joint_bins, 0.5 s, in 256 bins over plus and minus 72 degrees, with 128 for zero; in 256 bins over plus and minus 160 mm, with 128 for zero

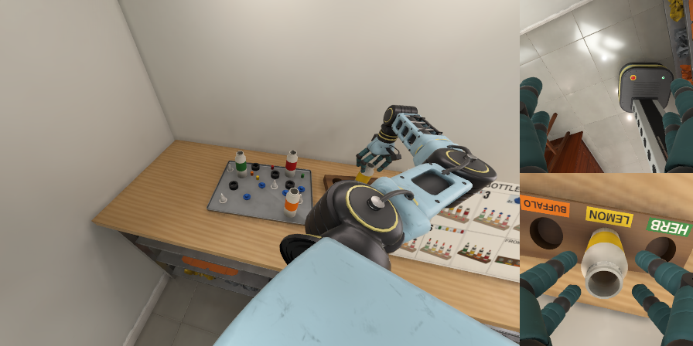R joints 101 126 -98 60 84 -88 -105, 40 -764 141, 0 0 -100, 77 64 0, 51, tips 19 -34 131, 19 34 131, -19 34 131, -19 -34 131. L joints 106 70 -96 103 -82 98 -57, 454 341 265, 0 0 -100, 0 -100 0, 112, tips 19 66 131, 19 -66 131, -19 -66 131, -19 66 131. Torso joints 779. Base. Head -54 44. Camera 99 -69 623, 42 -58 -70, -81 -58 0

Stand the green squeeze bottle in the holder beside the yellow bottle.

123 125 138 157 130 119 159 117 128 128 128 128 127 128 128 128 128 128 128 128 128 128 128 128 128 128 128 255 128 128 128 128 128 128 128 128 128 128 128 128 128 128 128 128 128 128
